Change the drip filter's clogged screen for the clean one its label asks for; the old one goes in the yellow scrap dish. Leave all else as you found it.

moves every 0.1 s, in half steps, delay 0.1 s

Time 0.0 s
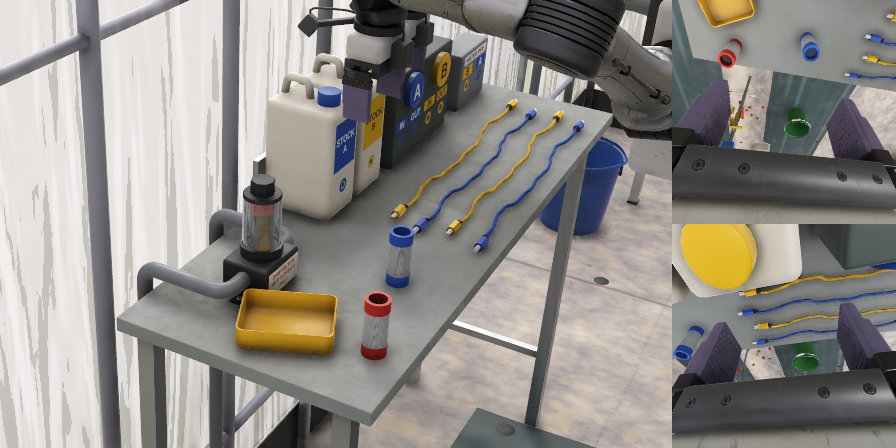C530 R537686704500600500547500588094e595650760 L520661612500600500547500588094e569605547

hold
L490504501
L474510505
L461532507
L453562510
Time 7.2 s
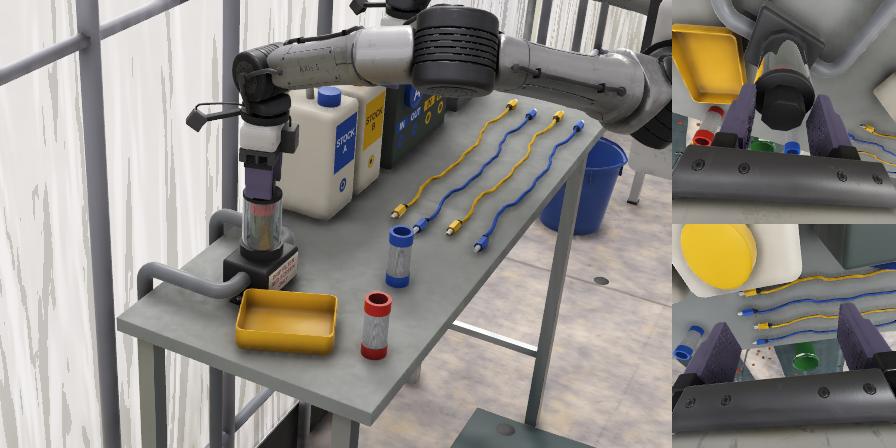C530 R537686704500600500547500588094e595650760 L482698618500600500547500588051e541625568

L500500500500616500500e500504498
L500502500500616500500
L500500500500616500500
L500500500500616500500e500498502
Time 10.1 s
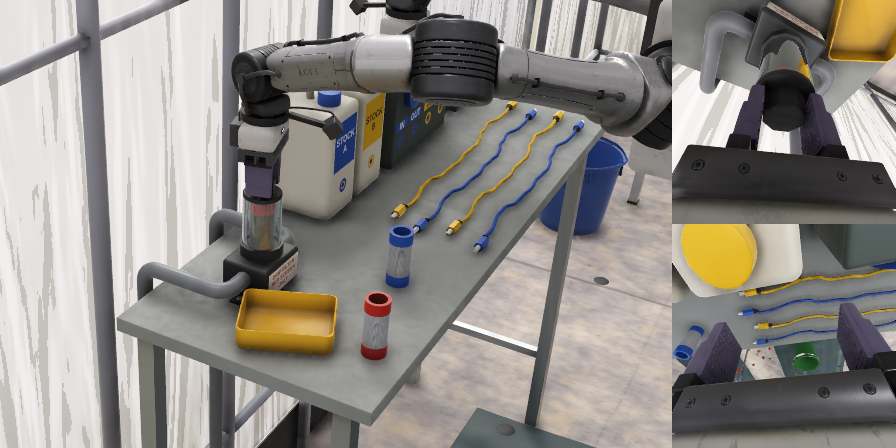C530 R536686704500600500547500588094e595650760 L482698617500600500480500402037e541626568

L500500502500428500500
L500500502500402500500
L500500502500390500500
L500500502500386500500
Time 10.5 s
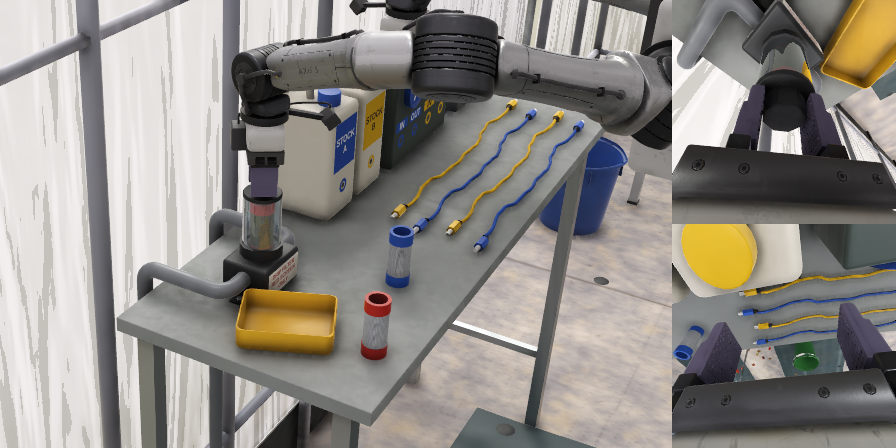C530 R536686704500600500547500588094e595650760 L482698617500600500532500405037e541624569

L500500502500384500500
L500500502500384500500
L500500502500384500500e502474518
L500500502500382500500
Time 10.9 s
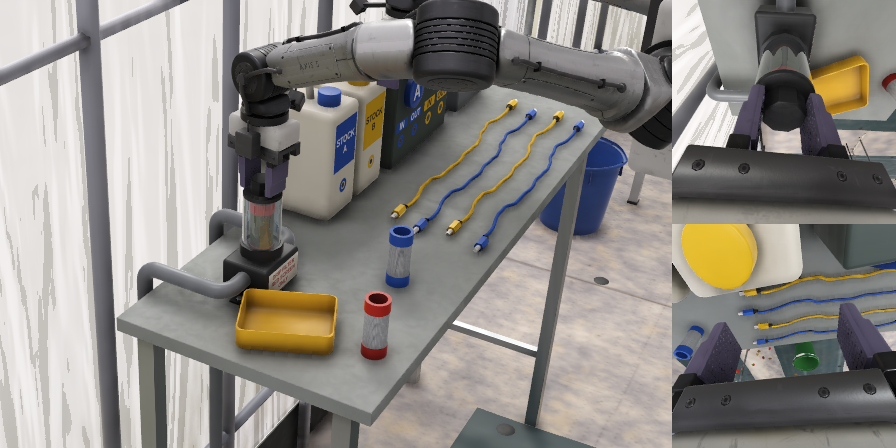C530 R536686704500600500547500588094e595650760 L482698617500600500595500469037e541620572

L500500502500384500500
L500500502500384500500
L500500502500384500500e501474526
L500500502500382500500
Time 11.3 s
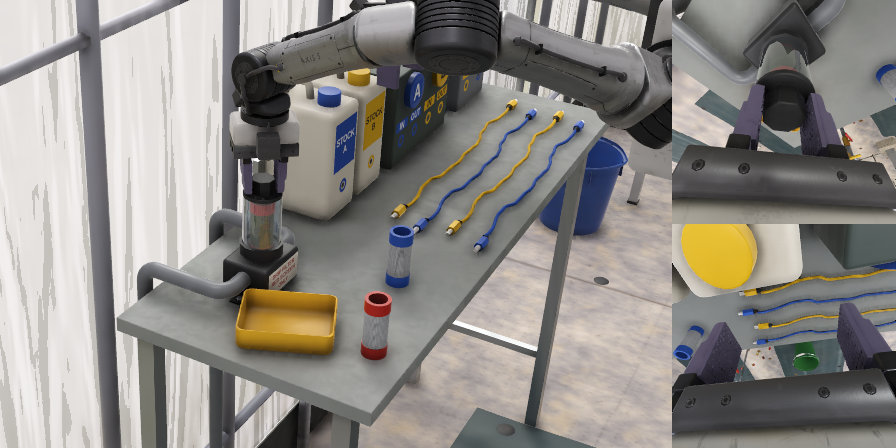C530 R536686704500600500547500588094e595650760 L482698617500600500587500550037e541615576

L500500502500382500500e501482520
L500500502500384500500e501492508
L500500502500384500500e500500500
L500500502500384500500e500502498
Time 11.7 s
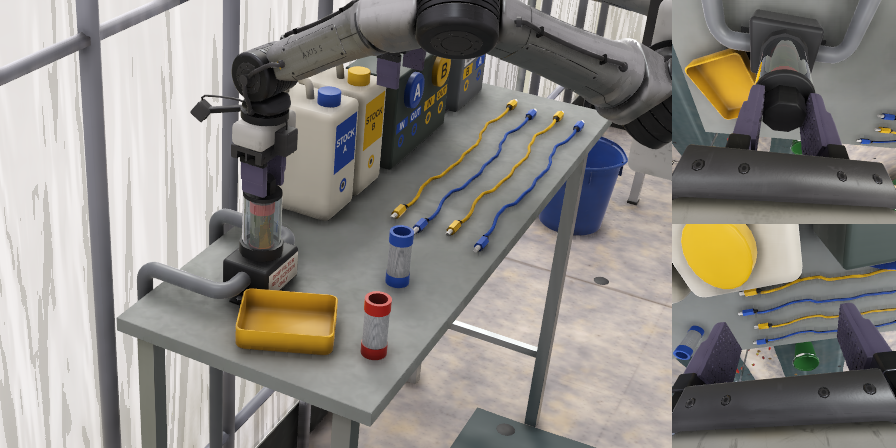C530 R536686704500600500547500588094e595650760 L482698617500600500531500595037e542612578

L500500502500384500500e500498502
L500500502500384500500e500500500
L500500502500384500500e500498502
L500500502500384500500e500498502
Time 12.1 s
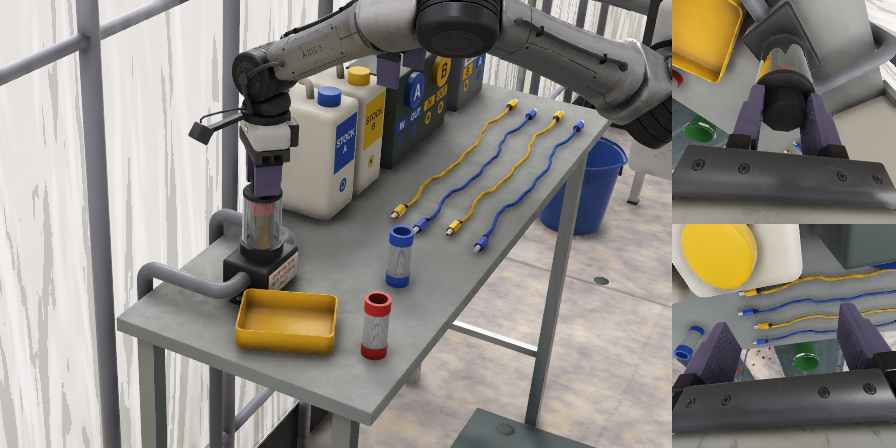C530 R536686704500600500547500588094e595650760 L482698617500600500442500581037e542612578

L500500502500382500500e500500502
L500500500500382500500e500500500
L500500500500384500500e500500500
L500500502500384500500
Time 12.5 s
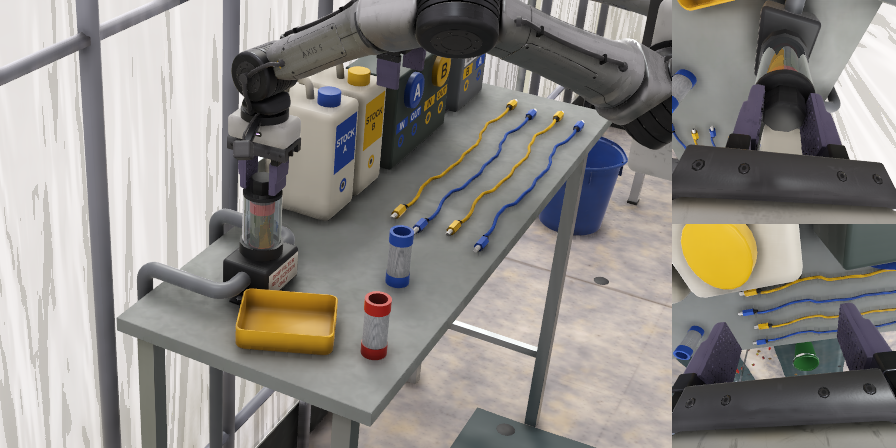C530 R537686704500600500547500588094e595650760 L482698617500600500402500522037e542612579

L500500502500386500500
L500500502500394500500
L500500502500410500514
L500500500500446500500
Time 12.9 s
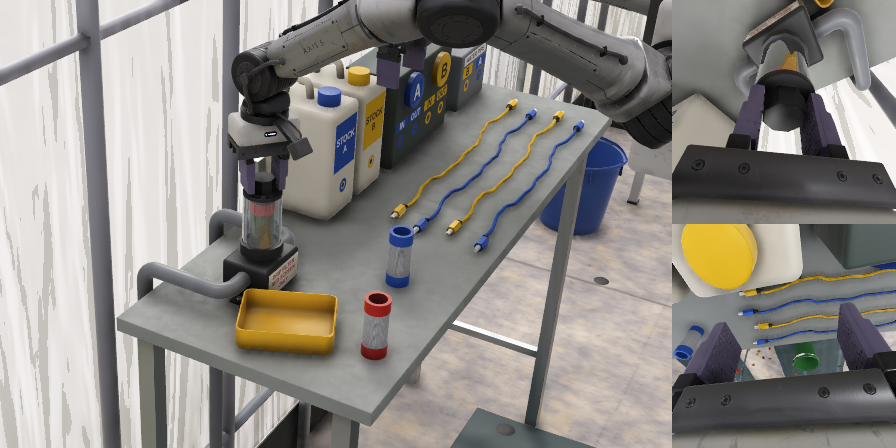C530 R536686704500600500547500588094e595650760 L482698617500600500416500446037e542608584

L500500500500480500500
hold
hold
L500500500
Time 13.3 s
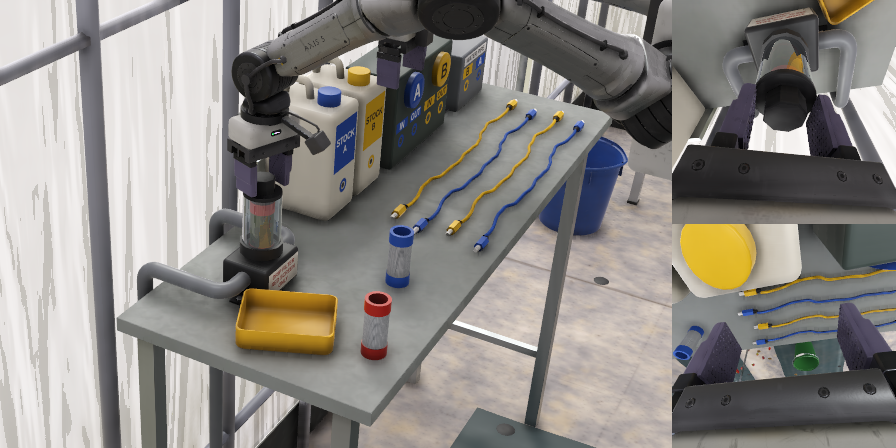C530 R537686704500600500547500588094e595650760 L482698618500600500425500434051e542608584

hold
hold
L500500500500528500500
L500500500500558500500
L500500500500586500500
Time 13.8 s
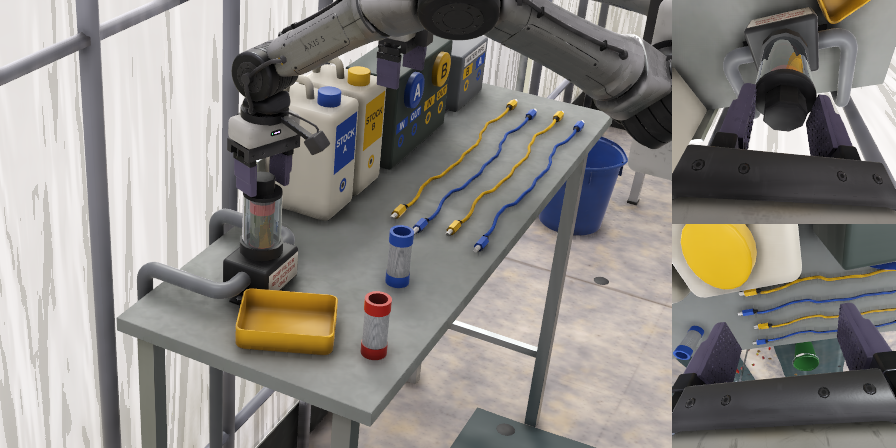C530 R536686704500600500547500588094e595650760 L482698618500600500417500444051e542609582

L500500500500604500500
L500500500500614500500
L500500500500616500500
L500500500500616500500
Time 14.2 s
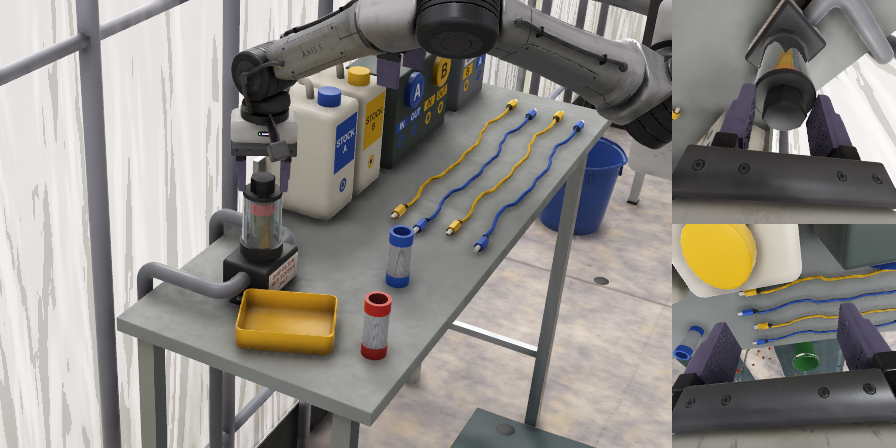C530 R537686704500600500547500588094e595650760 L482697618500600500401500515051e542614576

L500502500500616500500
L500500500500616500500
L502500498500616500500
L500500500500616500500
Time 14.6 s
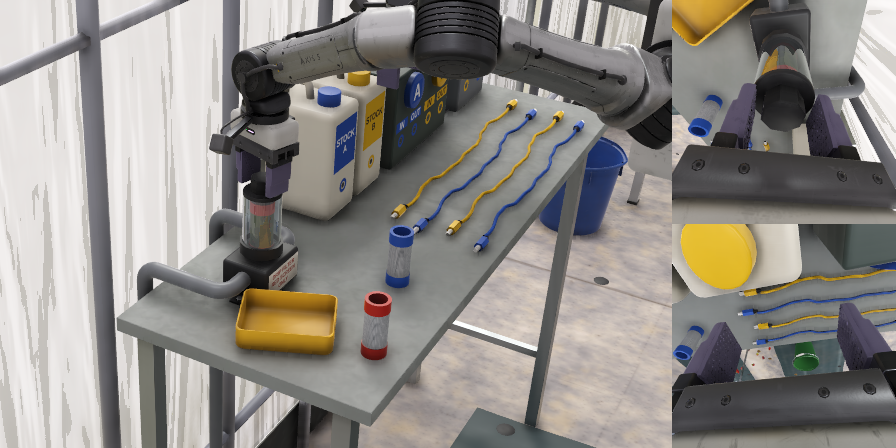C530 R537686704500600500547500588094e595650760 L482698618500600500444500583051e541619572

L500500500500616500500
L500500500500616500500
L500500500500616500500
L500500500500616500500
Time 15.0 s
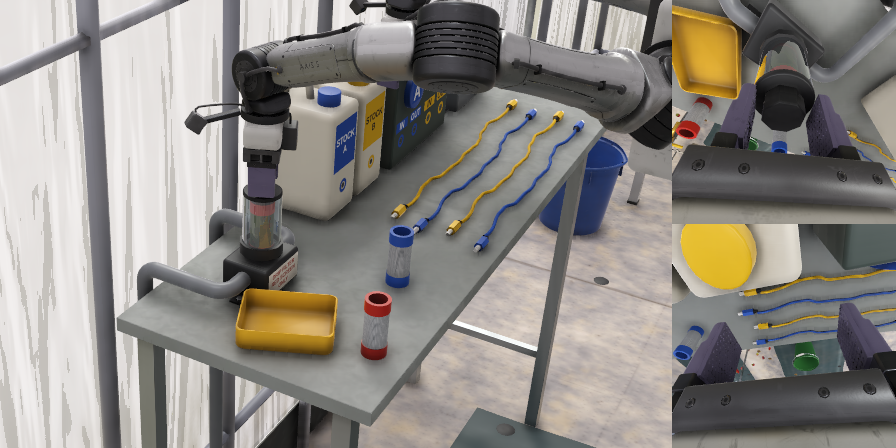C530 R537686704500600500547500588094e595650760 L482697618500600500524500597051e541623569

L500500500500616500500
L500500500500618500500
L500502500500618500500e500498502
L500502500500616500500
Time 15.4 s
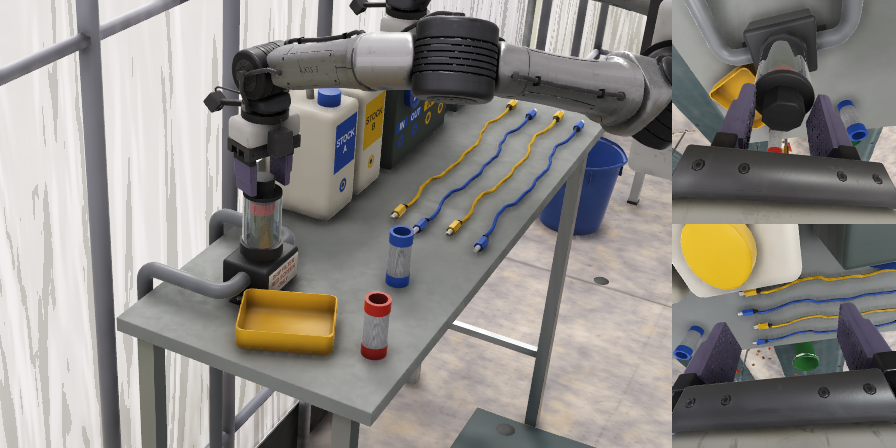C530 R537686704500600500547500588094e595651760 L482698618500600500593500538051e541625568

L500498500500616500500
L500500500500616500500e500500500
L500500500500616500500
L500500500500616500500
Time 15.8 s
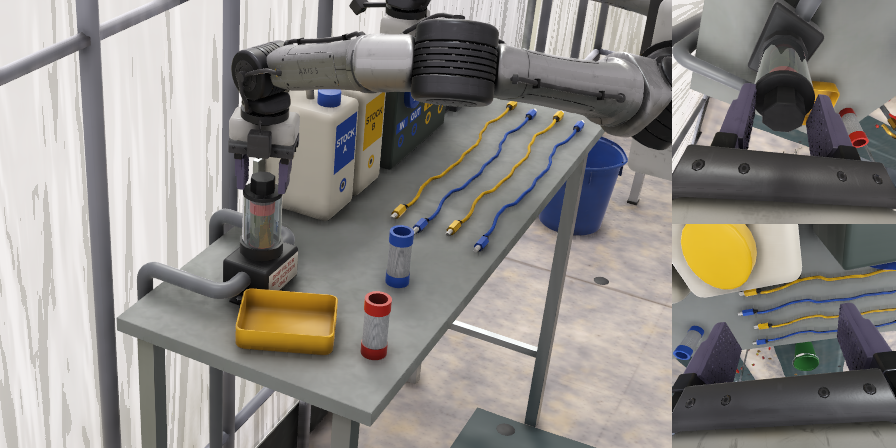C530 R537686704500600500547500588094e595650760 L482698618500600500590500457051e541626568

L500500500500616500500e500498500
L500500500500616502500e501490504
L498498500500614502500
L500502500500598500500
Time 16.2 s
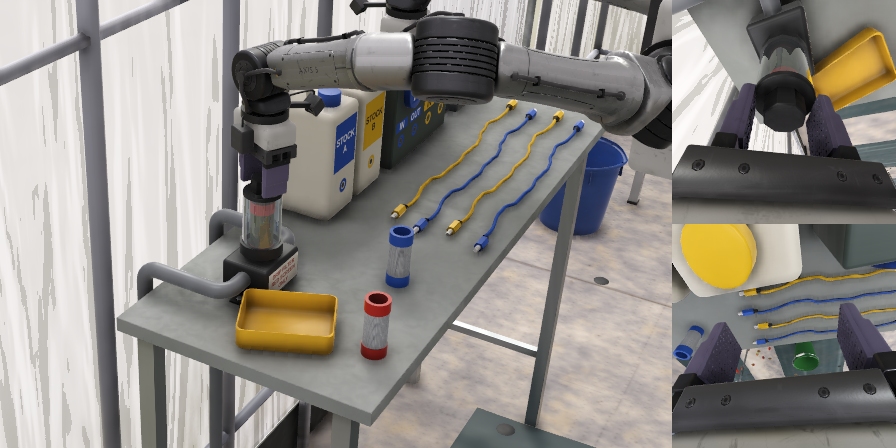C530 R536686704500600500547500588094e595650760 L482698618500600500539500408051e541625568

L500500500500576500500
L500500500500544500500
hold
hold
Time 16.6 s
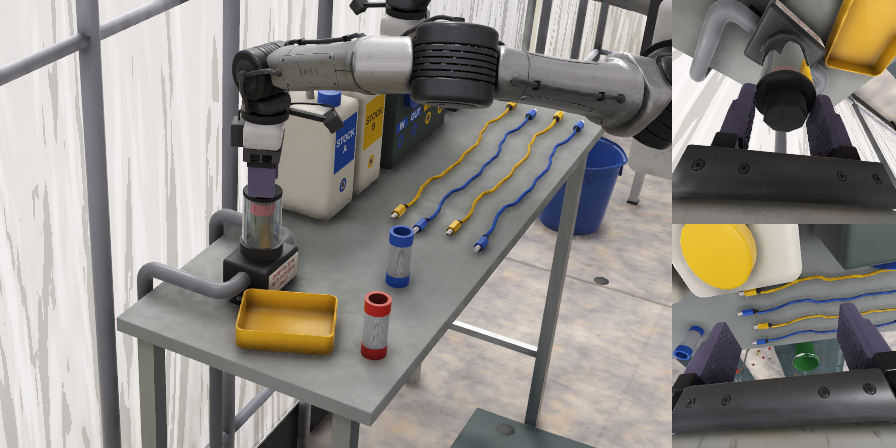C530 R537686704500600500547500588094e595650760 L482698618500600500493500400051e541627567

L500500500500500500460
L500500500500500500460
L500500500500500500460
hold
L500500500500500500460
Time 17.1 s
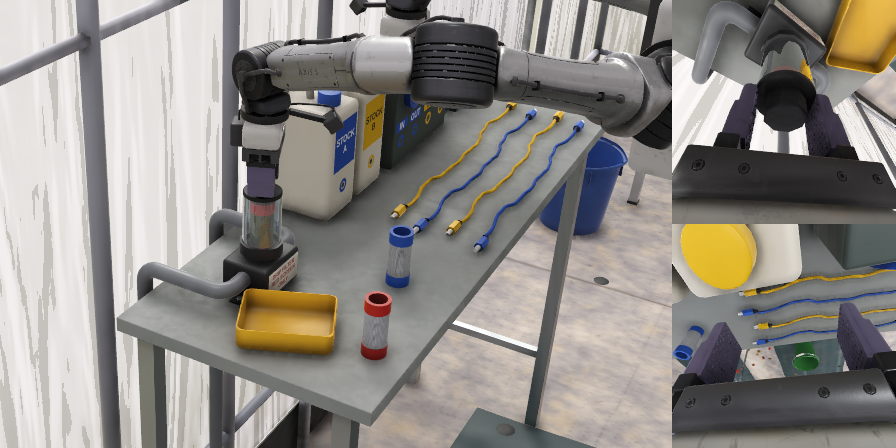C530 R537686704500600500547500588094e595650760 L482698618500600500493500400040e541627567

L500500502500500500463
hold
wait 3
L500500502500470500500e502480512
L500500502500438500500
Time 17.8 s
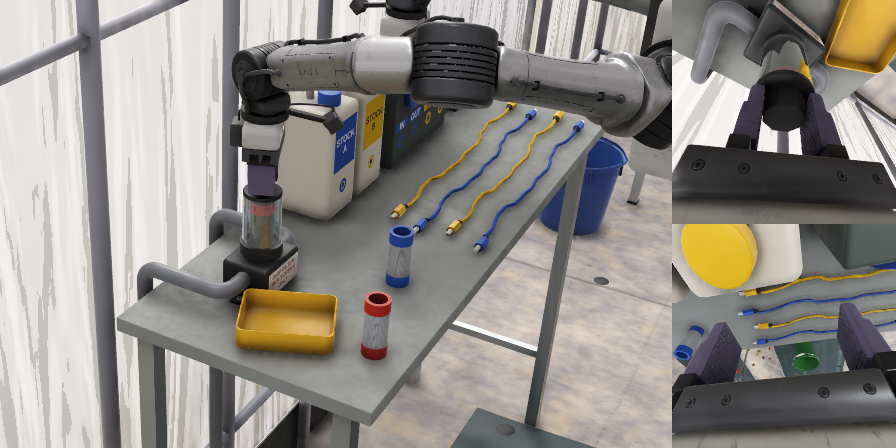C530 R536686704500600500547500588094e595651760 L482698617500600500500500400037e541625568

L500500502500410500500
L500500502500394500500e502478514
L500500502500384500500
L500500502500384500500
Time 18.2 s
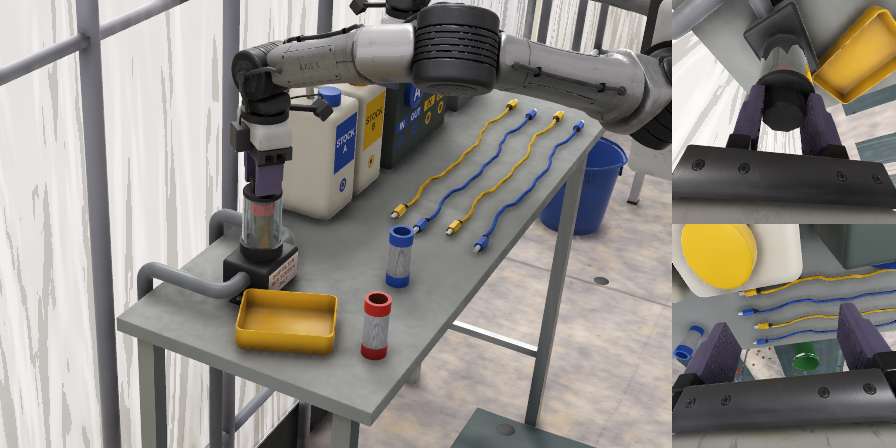C530 R536686704500600500547500588094e595651760 L482698617500600500558500418037e541621571

L500500502500384500500
L500500502500384500500
L500500502500384500500
L500500502500384500500
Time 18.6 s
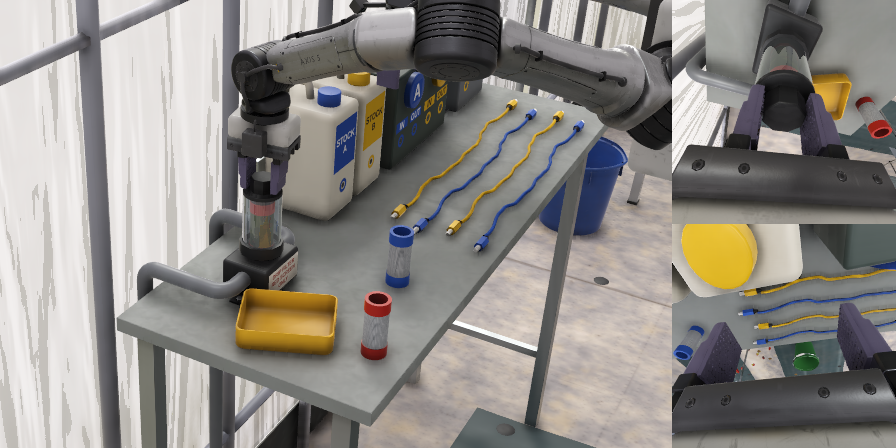C530 R536686704500600500547500588094e595651760 L482697617500600500600500498037e542617574

L500500502500384500500
L500500502500384500500
L500500502500382500500
L500500502500382500500e502486514
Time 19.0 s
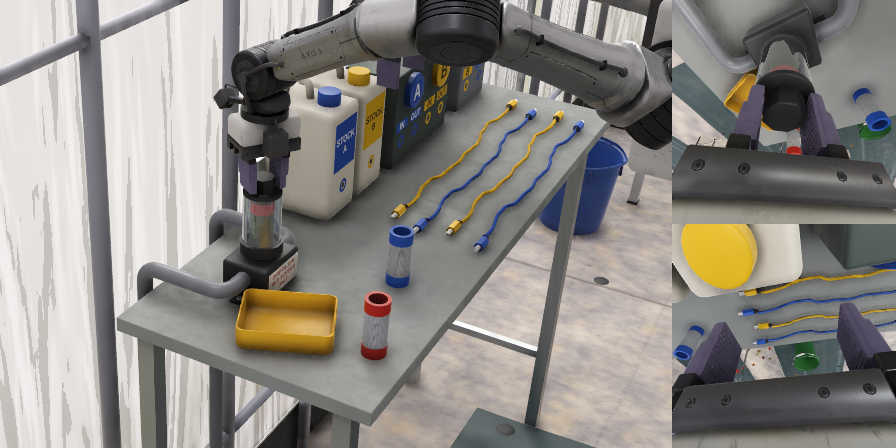C530 R536686704500600500547500588094e595651760 L482697617500600500576500565037e542613578

L500500502500384500500e501496504
L500500502500384500500e499504496
L500500502500384500500e500500498
L500500502500384500500e500500500
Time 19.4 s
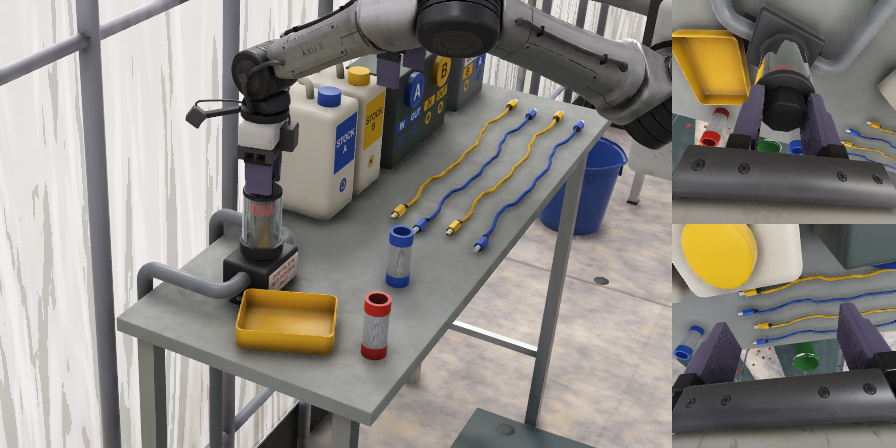C530 R536686704500600500547500588094e595650760 L482697617500600500502500600037e542612578

L500500502500384500500e500500500
L500500502500384500500e500498502
L500500502500384500500e500500500
L500500502500384500500e500498502
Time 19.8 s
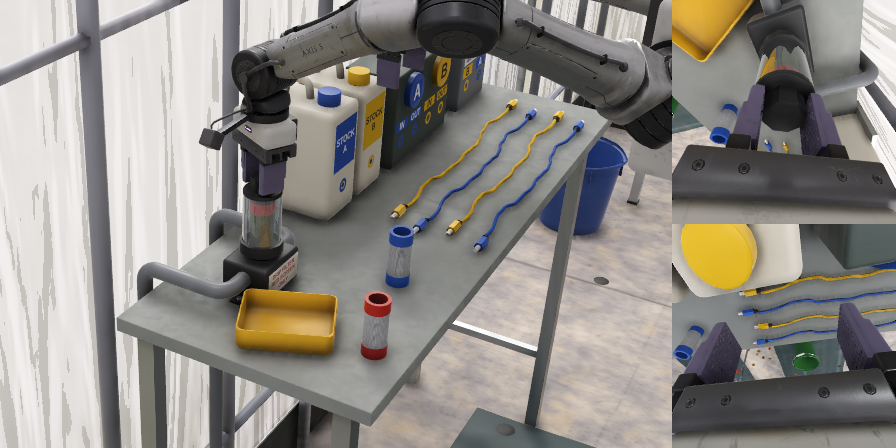C530 R536686704500600500547500588094e595650760 L482697617500600500421500561037e542612578

L500500502500384500500e500498502
L500500502500384500500e500502498
L500500502500384500500
L500500502500386500500
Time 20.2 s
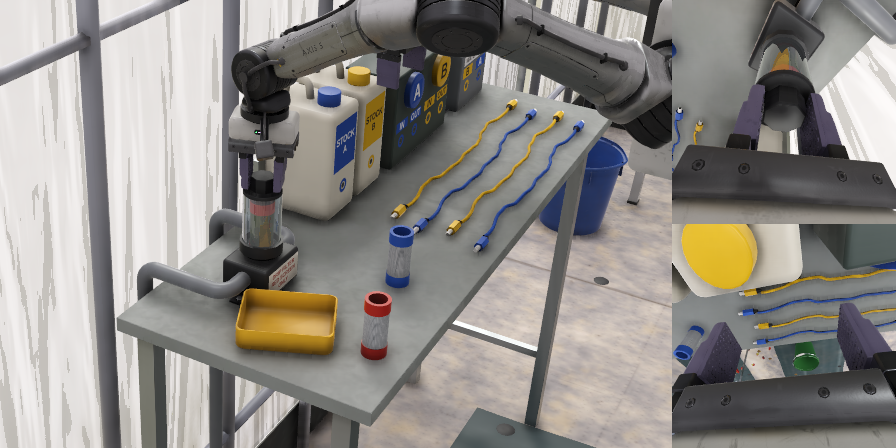C530 R536686704500600500547500588094e595651760 L482697617500600500402500482037e542611579

L500500502500400500500
L500500502500420500514
L500500502500454500500
L500500502500482500500
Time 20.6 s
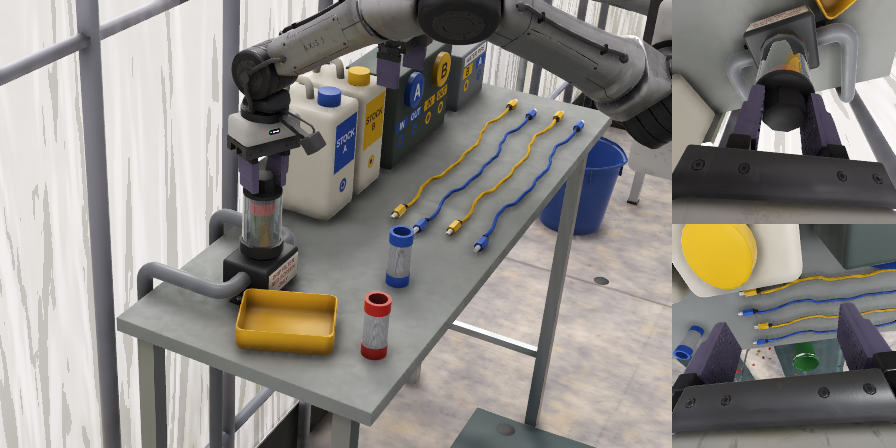C530 R536686704500600500547500588094e595650760 L482697617500600500426500433037e542608583

hold
hold
hold
hold
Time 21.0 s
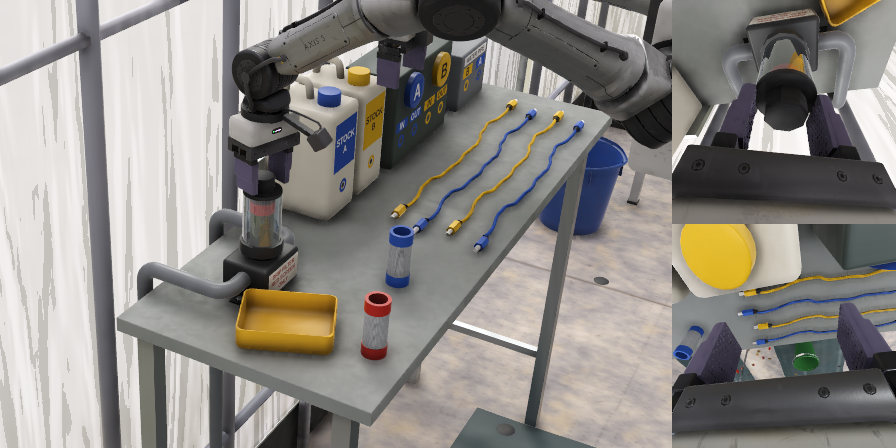C530 R537686704500600500547500588094e595650760 L482697618500600500428500431051e542608583

hold
L500500500500528500500
L500500500500558500500
L500500498500588500500
L500500498500604500500
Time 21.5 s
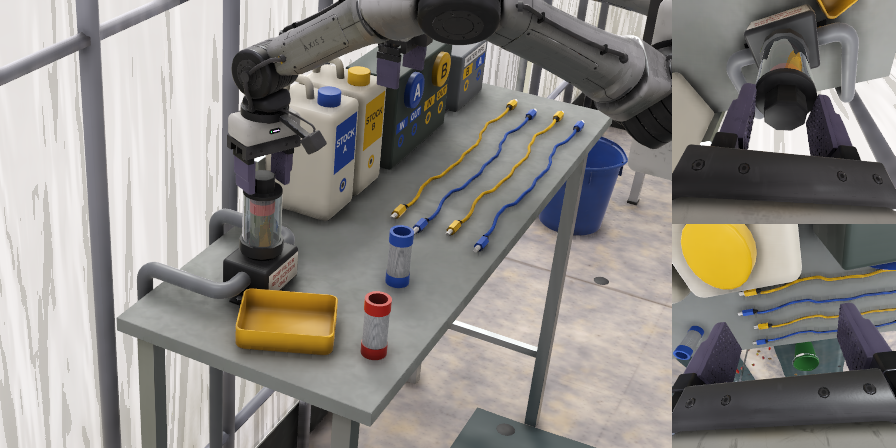C530 R536686704500600500547500588094e595650760 L482697618500600500408500461051e542610580

L500502500500614500500
L500500500500616500500
L500500500500616500500
L500500500500616500500
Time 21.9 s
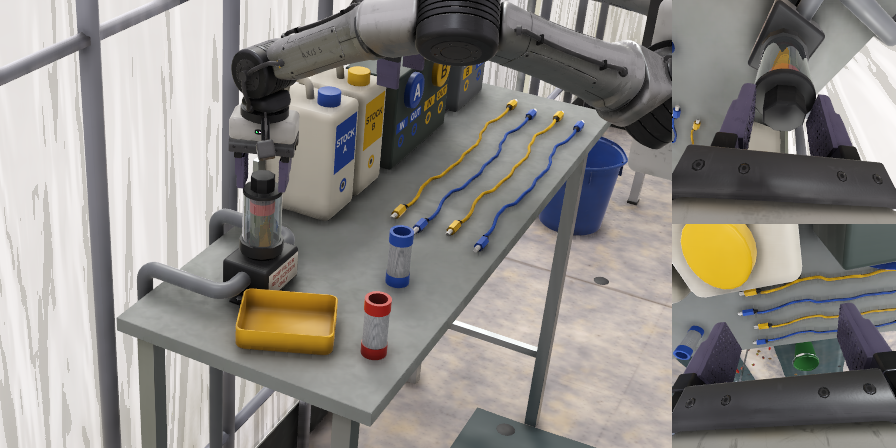C530 R537686704500600500547500588094e595650760 L482697618500600500409500541051e542616574

L500500500500616500500
L500500500500616500500
L500502500500616500500
L500500500500616500500
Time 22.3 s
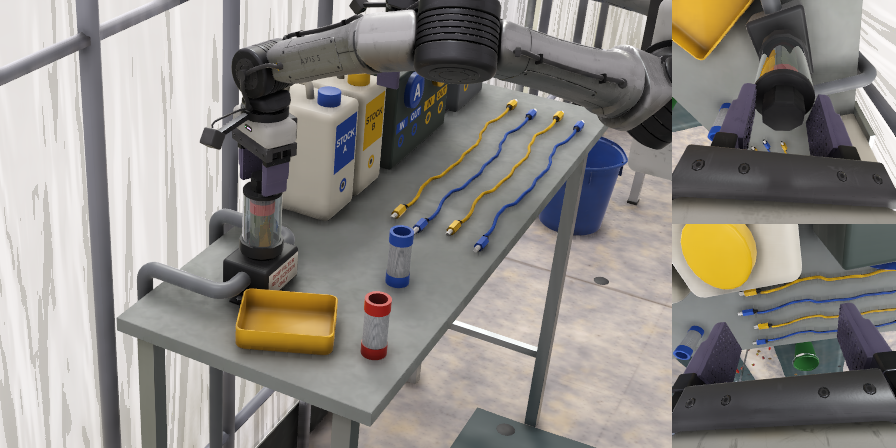C530 R537686704500600500547500588094e595650760 L482697618500600500470500595051e541621570

L500500500500616500500
L500500500500616500500
L500500500500616500500
L500500500500616500500
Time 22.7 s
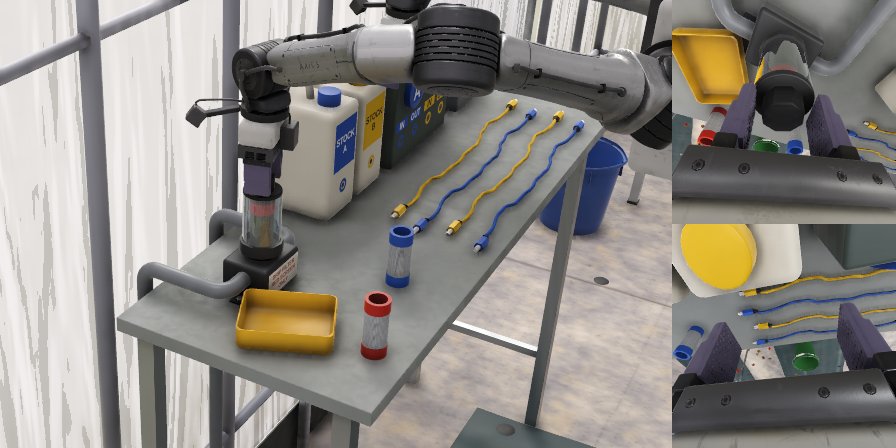C530 R537686704500600500547500588094e595650760 L482697618500600500541500591051e541624568

L500500500500616500500
L500500500500616500500e500498502
L500500500500616500500
L500498502500616500500
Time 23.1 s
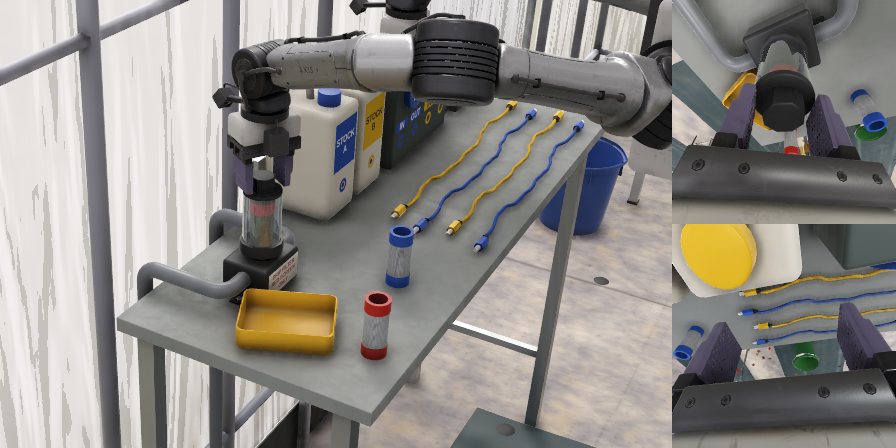C530 R537686704500600500547500588094e595651760 L482697618500600500595500532051e541625568

L500502500500618500500e500496502
L500502500500616500500
L500498500500616502500
L500500500500616500500e500500500
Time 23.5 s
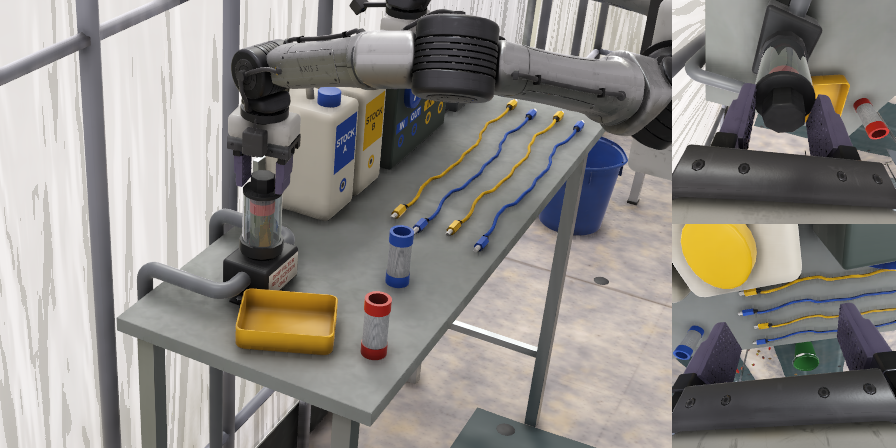C530 R536686704500600500547500588094e595650760 L482697618500600500587500451051e541626567

L500500500500616500500
L500500500500614500500
L500502498500598500500e500500500
L500500500500576500500e501486508
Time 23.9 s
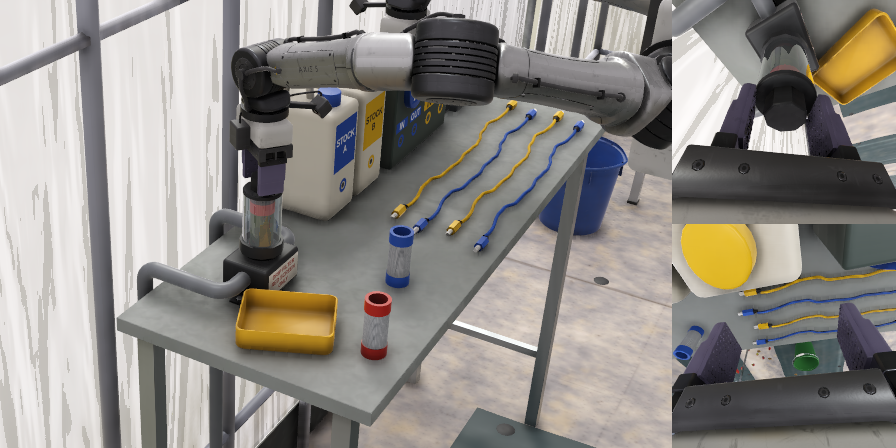C530 R536686704500600500547500588094e595650760 L482697618500600500524500403051e541626567

L500498502500542502500
L500500500500516500500
hold
L500500500500500500460
